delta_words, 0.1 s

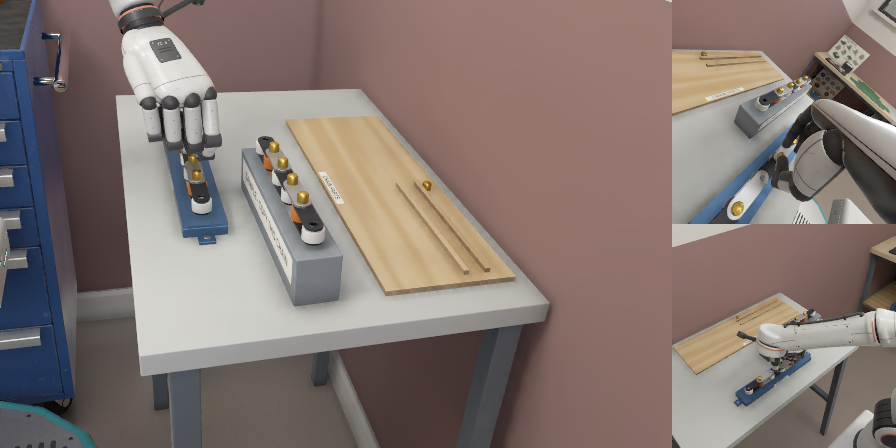R -181 480 989, 7 100 3, 59 -2 -80, 6, tips 24 47 154, 25 87 157, 9 61 105, -14 58 92, -30 55 83. Base. Camera 1392, 4 51 86, 100 -8 0

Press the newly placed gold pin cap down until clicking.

R up 1 near 1 tipnear 2 tipleft 4 close 1t500500500i500499500m500500501r500500502l501500502 B500500500
